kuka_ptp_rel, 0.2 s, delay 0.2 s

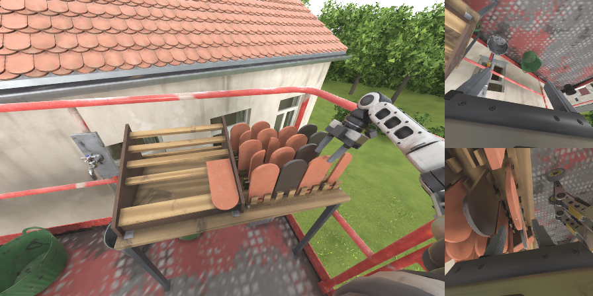R joints 32 69 -9 61 86 -106 -99, 391 -547 230, 6 40 -92, -99 16 0, 52. L joints 12 109 6 120 94 -88 49, 365 425 401, 29 25 -93, -36 92 13, 110. Torso joints 472. Base. Head -21 37. Camera 121 -30 591, 75 -28 -61, -35 -94 0

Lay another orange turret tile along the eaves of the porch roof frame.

R: PTP_REL {A1 -0.46, A2 -0.41, A3 -0.11, A4 -0.52, A5 -0.21, A6 0.72, A7 -0.57}
L: PTP_REL {A1 -0.14, A2 0.09, A3 0.13, A4 0.02, A5 0.06, A6 0.04, A7 0.07}
